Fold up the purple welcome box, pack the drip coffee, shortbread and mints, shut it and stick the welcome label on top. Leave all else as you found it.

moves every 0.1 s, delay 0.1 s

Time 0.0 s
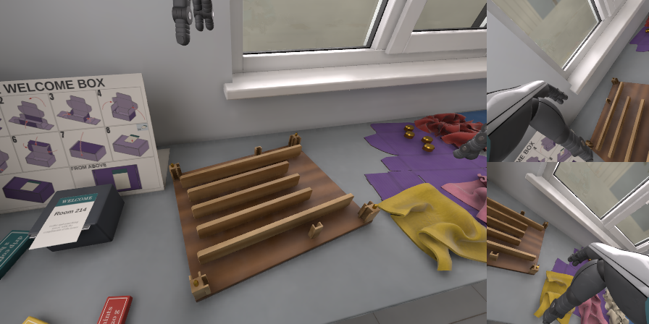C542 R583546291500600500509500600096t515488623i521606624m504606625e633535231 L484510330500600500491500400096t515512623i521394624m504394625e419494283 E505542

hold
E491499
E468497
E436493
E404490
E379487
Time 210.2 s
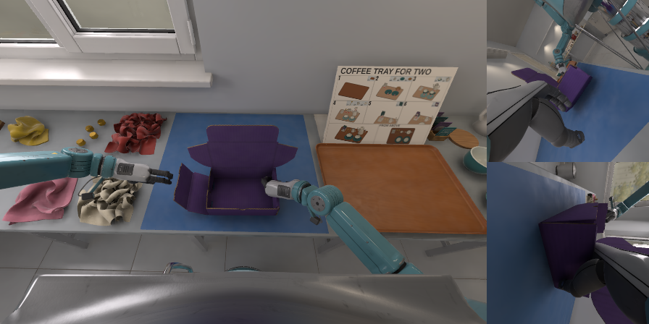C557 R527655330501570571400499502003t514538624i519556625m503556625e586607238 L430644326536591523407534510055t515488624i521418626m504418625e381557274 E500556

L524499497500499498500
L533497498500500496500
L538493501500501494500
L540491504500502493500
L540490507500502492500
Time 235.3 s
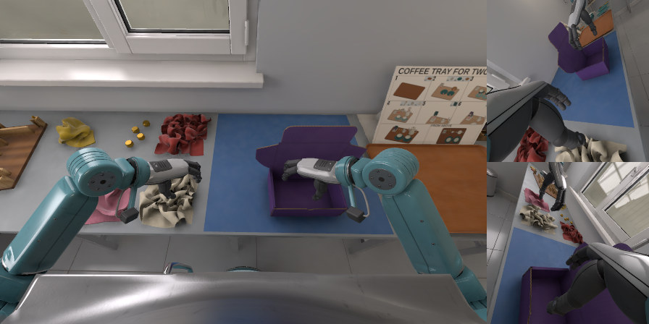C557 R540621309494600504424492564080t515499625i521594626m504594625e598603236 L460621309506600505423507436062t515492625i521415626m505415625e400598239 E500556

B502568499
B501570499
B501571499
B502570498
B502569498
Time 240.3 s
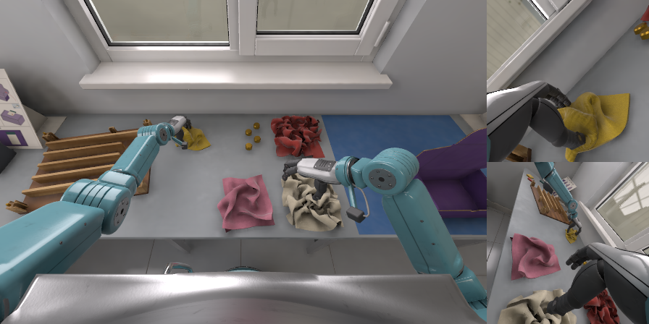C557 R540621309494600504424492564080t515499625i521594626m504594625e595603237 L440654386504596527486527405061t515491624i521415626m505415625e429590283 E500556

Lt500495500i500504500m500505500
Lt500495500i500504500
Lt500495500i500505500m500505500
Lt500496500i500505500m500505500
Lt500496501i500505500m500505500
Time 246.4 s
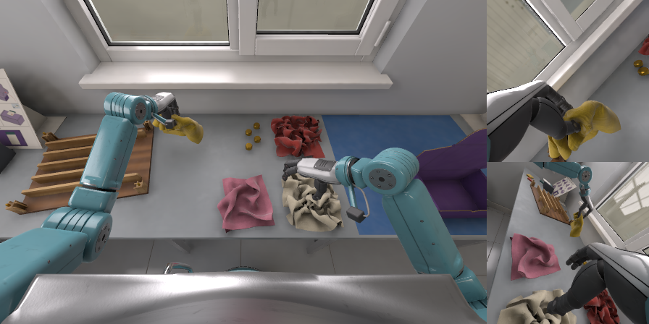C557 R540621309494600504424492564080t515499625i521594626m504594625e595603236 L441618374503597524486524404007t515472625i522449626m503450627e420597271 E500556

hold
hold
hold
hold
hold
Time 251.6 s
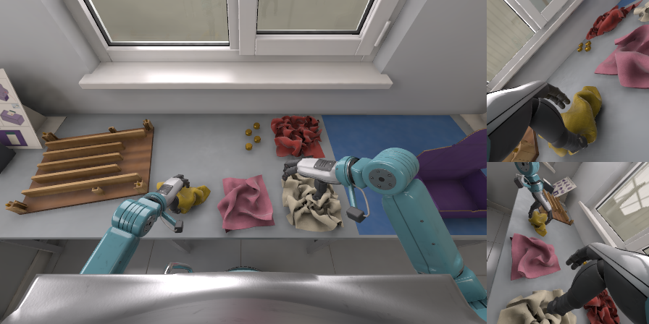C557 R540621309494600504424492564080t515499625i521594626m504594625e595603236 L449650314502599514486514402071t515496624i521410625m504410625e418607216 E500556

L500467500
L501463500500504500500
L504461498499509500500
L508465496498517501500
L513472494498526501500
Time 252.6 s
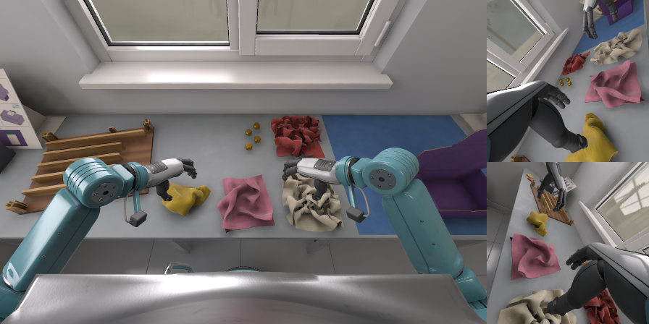C557 R540621309494600504424492564080t515499625i521594626m504594625e595603236 L457621310505600507434508425071t515496624i521410625m504410625e398599235 E500556

hold
hold
L500500501500500500500
B500502500
B499509500
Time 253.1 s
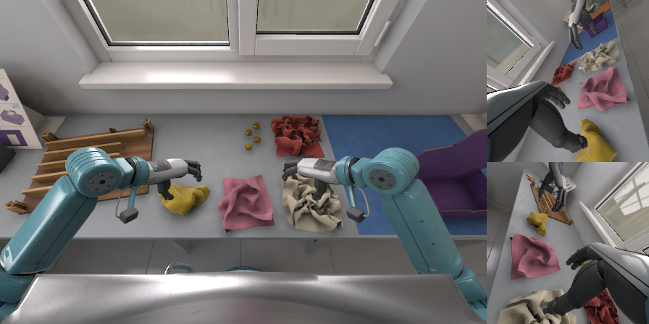C557 R540621309494600504424492564080t515499625i521594626m504594625e595603236 L459620309505600505424507436071t515496624i521410625m504410625e396597239 E500556

B499519500
L498500499 B498530500
B498539500
B497546500
L499500500 B497552499
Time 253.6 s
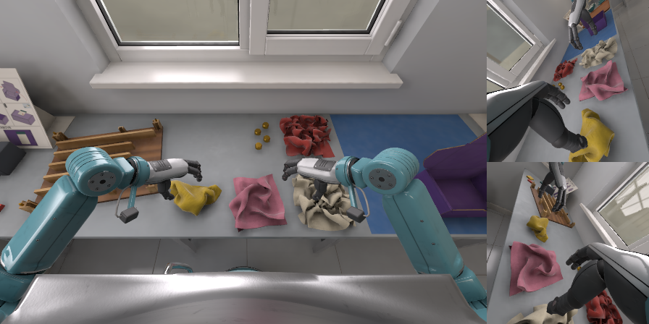C557 R539621309494600504424492564080t515499625i521594626m504594625e592603236 L459620309505600505424507436071t515496624i521410625m504410625e393597239 E500556

B496557499
B496561500
B496564500
B496565500
B496565500
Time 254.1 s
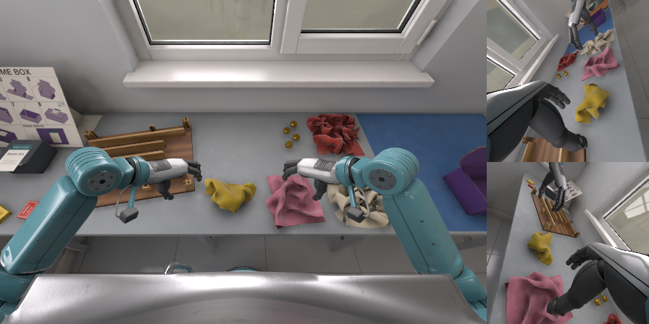C557 R540621309494600504424492564080t515499625i521594626m504594625e595603236 L459620309505600505424507436071t515496624i521410625m504410625e396597239 E500556

B496564500
B496561499
B497557499
B497551500
B497544500
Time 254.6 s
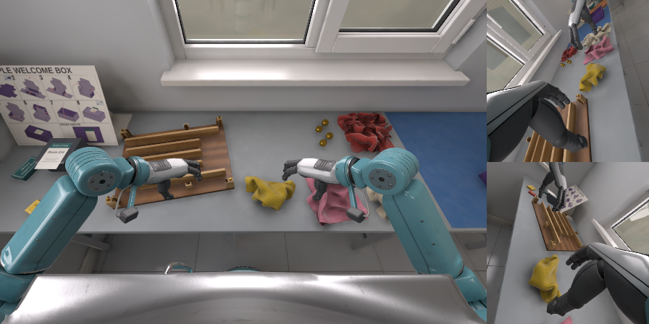C557 R540620309494600504424492564080t515499625i521594626m504594625e592603236 L459620309505600505424507436071t515496624i521410625m504410625e393597239 E500556

B498536500
B498528500
B499519500
B500509500
B501503502
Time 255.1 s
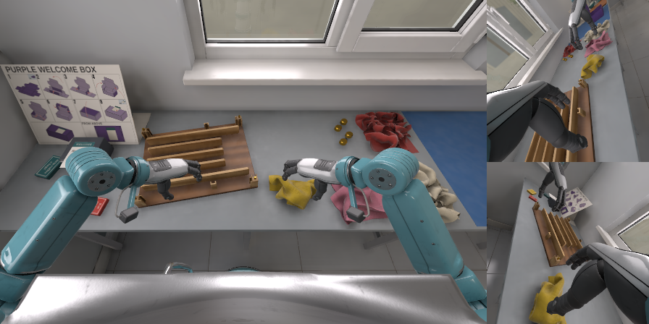C557 R540620309494600504424493564080t515499625i521594626m504594625e595603236 L460620309505600505424507436071t515496624i521410625m504410625e396597239 E500556

B503504509
B506508519
B509513529
B512518537
B514522545
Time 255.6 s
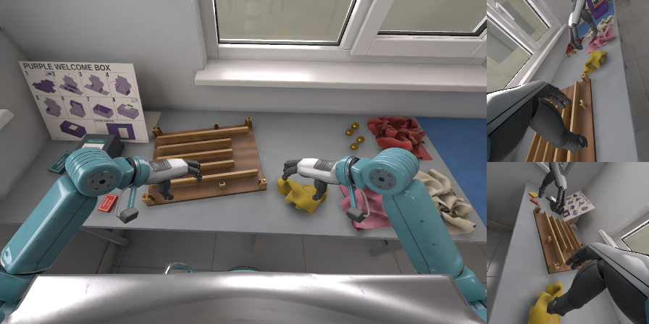C557 R539621309494600504424492564080t515499625i521594626m504594625e593603239 L459620309505600505424507436071t515496624i521410625m504410625e394597238 E500556

B516526553
B518529559
B520531565
B521533570
B521536573
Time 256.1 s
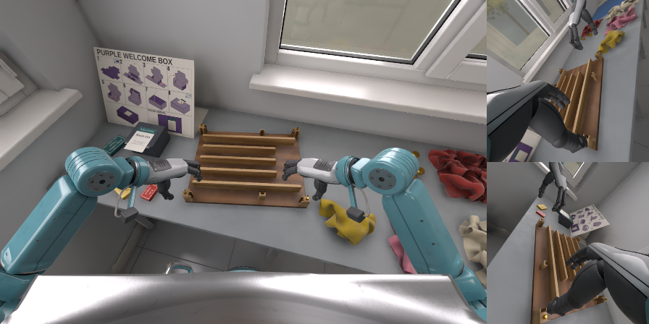C557 R539621309494600504424492564080t515499625i521594626m504594625e595603236 L459620309505600505424507436071t515496624i521410625m504410625e396597239 E500556

B522537576
B523537578
B523538578
B523538578
B522536576
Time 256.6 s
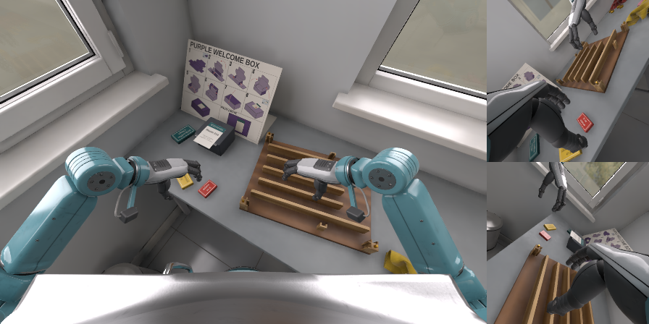C557 R539621309494600504424493564080t515499625i521594626m504594625e594603236 L459620309505600505424507436071t515496624i521410625m504410625e395597239 E500556

B521535573
B521533569
B520530564
B517527558
B515524551
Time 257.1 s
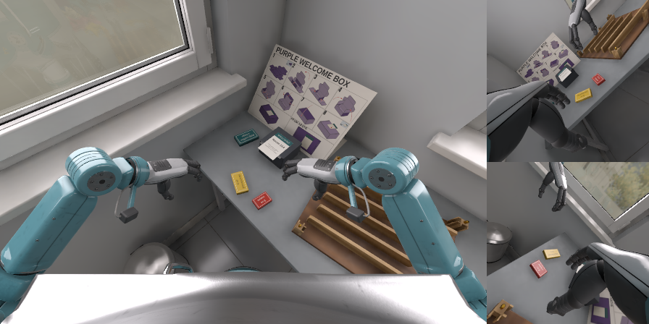C557 R540621308494600504424493564080t515499625i521594626m504594625e593603239 L459620309505600505424507436071t515496624i521410625m504410625e394597238 E500556

B513521543
B511517535
B509512527
B506508517
B503504508
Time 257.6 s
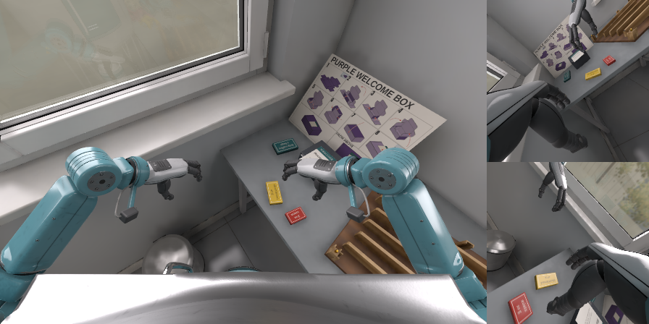C557 R540621309494600504424493564080t515499625i521594626m504594625e595603237 L459620309505600505424507436071t515496624i521410625m504410625e396597239 E500556

hold
hold
hold
hold
R500501515500503500500
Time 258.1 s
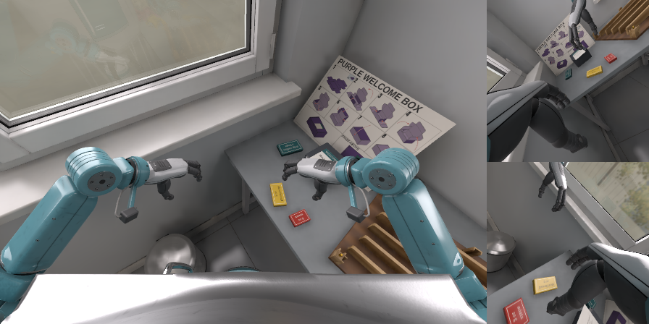C557 R540621309494600504424492564080t515499625i521594626m504594625e595603236 L459620309505600505424507436071t515496624i521410625m504410625e396597239 E500556

R501502530499506499500
R501504541499509499500
R501506547499511499500
R503508549499511499500
R504511550499512499500
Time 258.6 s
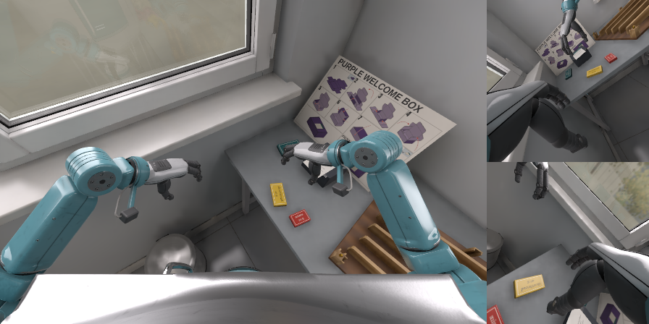C557 R540622325495600503432494573080t515499625i521594626m504594625e589604248 L459620309505600505424507436071t515496624i521410625m504410625e396597239 E500556

R505513551500512499500
R505515550500512499500
R507517549499513499500
R508520547499513498500
R510523544500513498500
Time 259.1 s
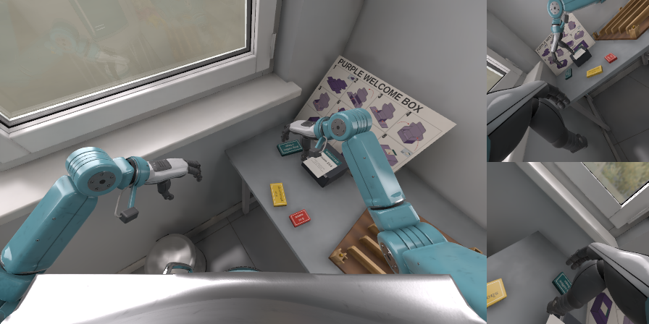C557 R543630351497600501450498586080t515499625i521594626m504594625e580600266 L459620309505600505424507436071t515496624i521410625m504410625e396597239 E500556

R511525540500512499500
R511524535500510499500e491485523
R510521528500508499500e494486520
R507513516501505499500e496492511
hold
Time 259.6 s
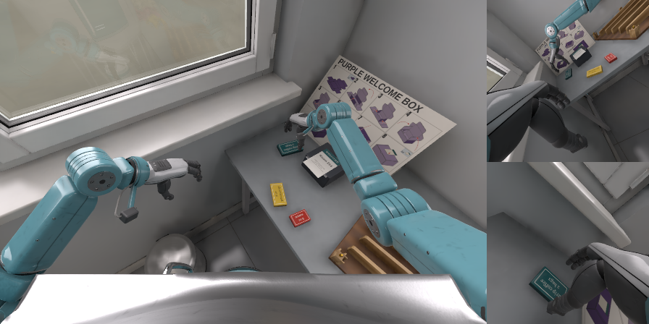C557 R548642371500600499467501594080t515499625i521594626m504594625e573593279 L459620309505600505424507436071t515496624i521410625m504410625e396597239 E500556

hold
hold
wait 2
R501500500
hold
R501500501
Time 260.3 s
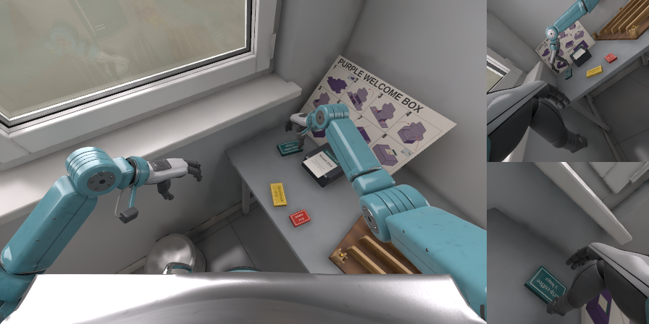C557 R549643372500600500469500595080t515499625i521594626m504594625e573592280 L459620309505600505424507436071t515496624i521410625m504410625e396597239 E500556

hold
hold
hold
R499511500500501500500
R498521499
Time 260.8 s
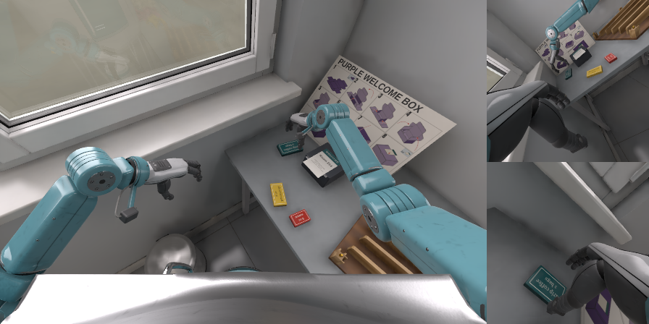C557 R549643373500600500469500595080t515499625i521594626m504594625e573592280 L459620309505600505424507436071t515496624i521410625m504410625e396597239 E500556

R498526499
R499525500
R499522500
R500518500
R500511500
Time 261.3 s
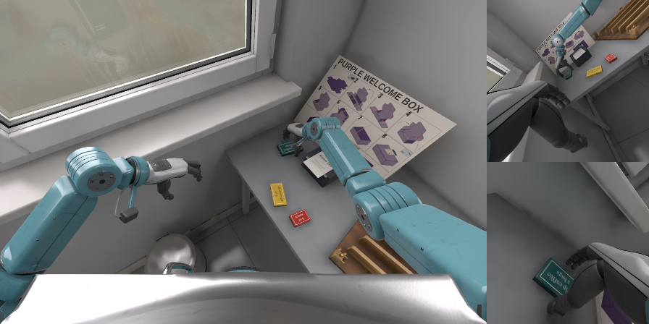C557 R549656372500600500470500595080t515499625i521594626m504594625e569592281 L459620309505600505424507436071t515496624i521410625m504410625e396597239 E500556

hold
hold
hold
Rt500503500i500496500m500495500
hold
Rt500503500i500496500m500495500
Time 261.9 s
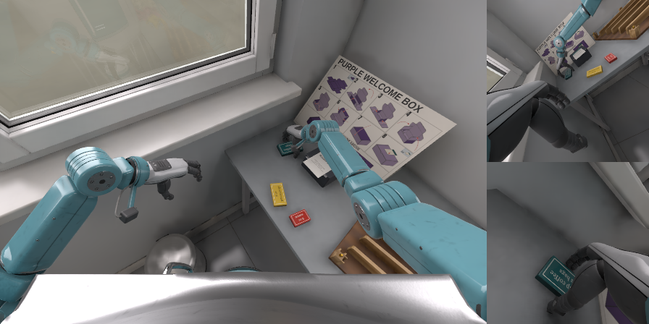C557 R549658372500600500470500595076t515501625i521592626m504592625e569592281 L459620309505600505424507436071t515496624i521410625m504410625e396597239 E500556

Rt500503500i500496500m500495500
Rt500503500i500496500m500495500
Rt500503500i500496500m500495500
Rt500503500i500496500m500495500
Rt500503500i500496500m500495500
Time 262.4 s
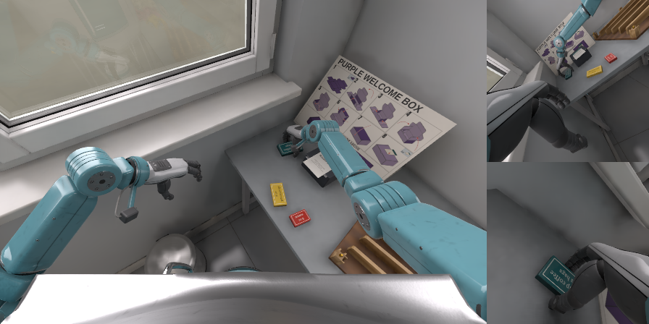C557 R549658372500600500470500595065t515505625i521586626m504584625e569592281 L459620309505600505424507436071t515496624i521410625m504410625e396597239 E500556

Rt500503500i500495500m500495500
Rt500503500i500496500m500495500
Rt500503500i500495500m500495500
Rt500503500i500495500m500495500
Rt500504500i500495500m500495500
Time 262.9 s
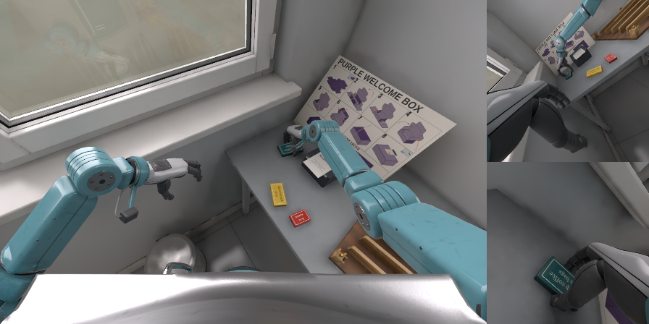C557 R549658372500600500470500595055t515509625i521579626m504577625e569592281 L459620309505600505424507436071t515496624i521410625m504410625e396597239 E500556

Rt500499500i500495500m500501500
Ri500495500m500501500
Rt500504500i500498500m500498500
Rt501512499i500495499m500495499
Rt501519498i500492498m500493498
R500493500i500491498
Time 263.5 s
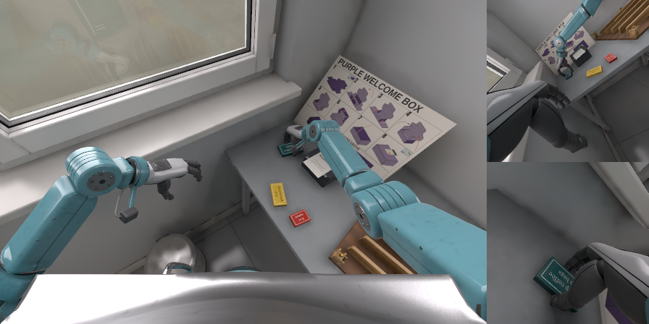C557 R549658372500600500470500595051t515510625i521575626m504575625e569592281 L459620309505600505424507436071t515496624i521410625m504410625e396597239 E500556

R500482500t501518498i500489498m500492498
R500470499
R498459498
R499454492500499500500t500517498e517501494 L504501501500501500500
R501454484500497500500 L511502502500503500500
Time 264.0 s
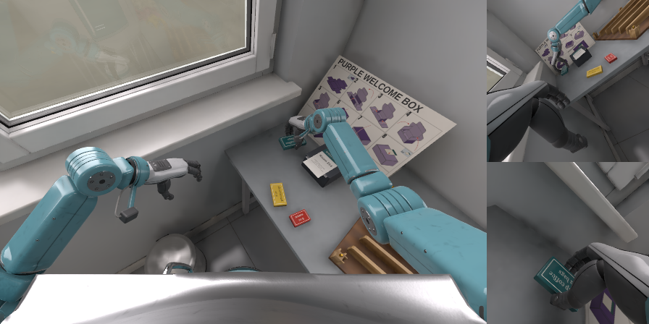C557 R548643372500600500470500595049t516511624i521575625m504575625e572593279 L459620309505600505424507436071t515496624i521410625m504410625e396597239 E500556

R506460475500493500500 L524505504500507501500
R511469467500489501500e534503481 L539508508499512502500
R515477462500487501500 L549510510499515502500
R516483461500486501500 L552510511500515501500
R517487462500485502500 L552509510500513501500
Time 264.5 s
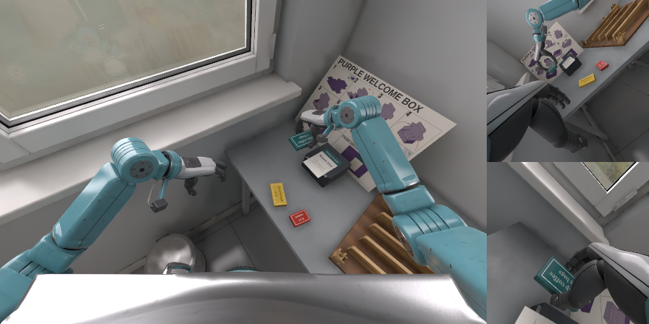C557 R554625354500600502452498588049t515510624i521575625m504575625e590595267 L480625313503600502411504454071t515496624i521410625m504410625e410602254 E500556

R519491462500485502500 L551508510500512501500
R521494462500485501500 L552508510499512501500
R522495463500485501500 L552507510499511501500
R524495463500486501500 L552507510500510501500e537491529
R525496461500486501500 L552508509500510500500e536488527
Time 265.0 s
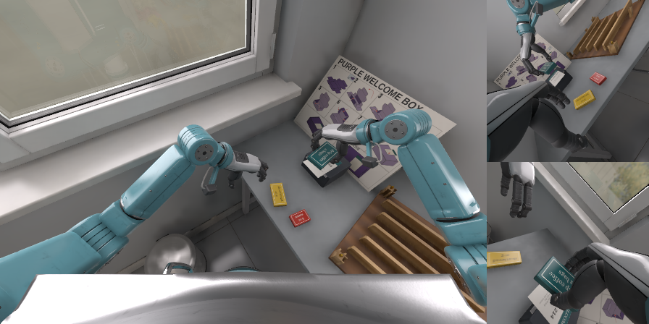C557 R563621336497600503432496573049t515510624i521575625m504575625e604593255 L505629318501600500404501472071t515496624i521410625m504410625e427601267 E500556

R524496459500485501500 L549513507500510500500
R523495456501485502500 L545519504500509500500
R520495458501487502500 L538524501500507500500e531492508
R515496465500489501500 L529527499500505500500e520490509
R509497476499493500500 L517523499501503500500e510492507
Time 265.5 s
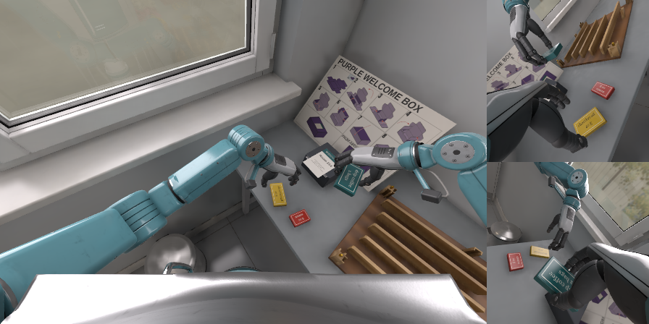C557 R575618312494600504415493553049t515510624i521575625m504575625e619584233 L530640320499600499401499489071t515496624i521410625m504410625e449594279 E500556

R504499489499497500500 L506512500e502497503
L500503500500500499500
hold
hold
L498511500e498499501
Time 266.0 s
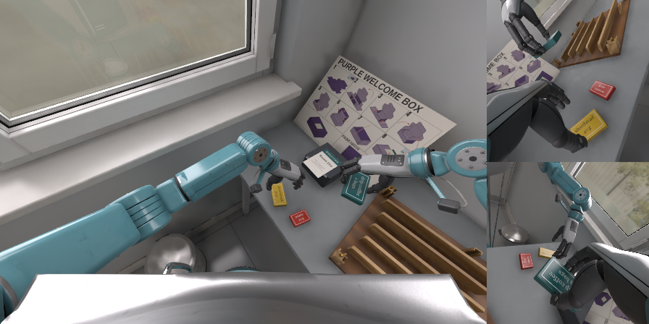C557 R576618309494600503414494550049t515510624i521575625m504575625e620582231 L532643320500600500401500490071t515496624i521410625m504410625e449593280 E500556

L497522500500501500500e497498503
L497526501e499497504
L498525501500501500500e501497504
L499522500e502496504
L500518500e502497503
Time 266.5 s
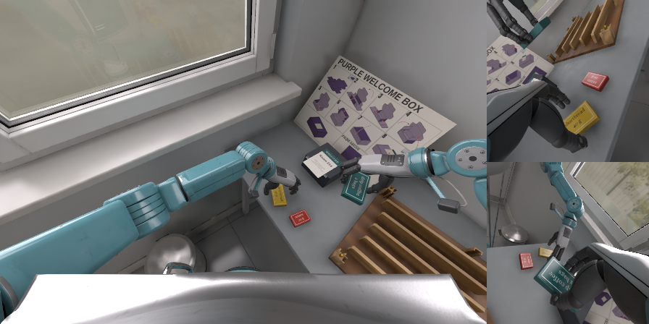C557 R576618309494600503414494550049t515510624i521575625m504575625e620582231 L531655320500600500400500491071t515496624i521410625m504410625e449592281 E500556

L500510500e502498502
L499504500
hold
hold
hold
hold
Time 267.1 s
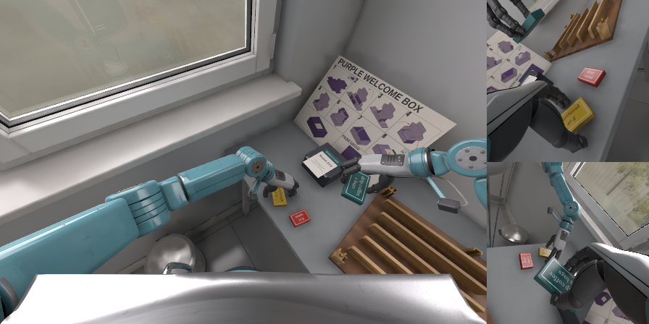C557 R576618309494600503414494550049t515510624i521575625m504575625e620582231 L531658320500600500400500491071t515496624i521410625m504410625e450591282 E500556

Lt500494500i500506500m500505500
R500499500 L500500500
Lt500494500m500505500e499497503
Lt500495500i500505500m500505500
Lt500495500i500505500m500505500
Li500505500m500505500
